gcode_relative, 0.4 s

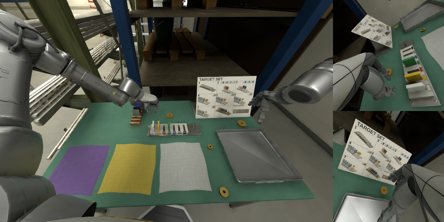R 593 -345 253, 0 0 -100, 99 -14 0, 104, tips 9 -10 133, 25 112 135, 7 113 135, -11 113 131. L 621 188 133, 1 1 -100, -53 85 0, 8, tips 16 -33 134, 16 -68 135, 7 -47 80, -11 -44 71. Base. Head 10 44. Camera 136 13 636, 71 13 -70, 18 -98 0

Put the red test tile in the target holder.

T2 G91 G1 X35.9 Y35.8 Z2.0 A-0.2 B0.1 C13.8 S8.4
